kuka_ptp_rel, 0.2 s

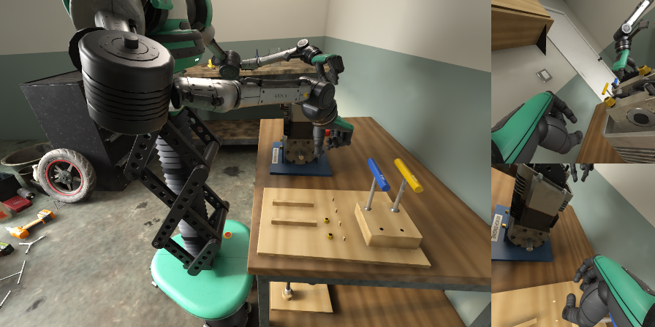R joints 47 60 -67 106 70 -41 -8, 461 -165 930, 3 3 -100, 66 75 4, 11, tips 17 28 106, 17 66 108, 7 43 74, -9 40 66, -21 39 60. L joints 23 37 -15 91 100 -56 -62, 536 156 1044, 31 -50 -81, -37 72 -59, 7, tips 15 -32 124, 15 -62 125, 6 -44 74, -10 -40 66, -22 -39 60. Torso joints 375. Base. Camera 313 -736 1242, -11 85 -51, 99 9 -6

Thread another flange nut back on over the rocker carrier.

R: PTP_REL {A1 -1.96, A2 -0.74, A3 -0.11, A4 -8.28, A5 11.67, A6 1.87, A7 -18.49}
R: GRIP(11.0)
L: GRIP(6.9)
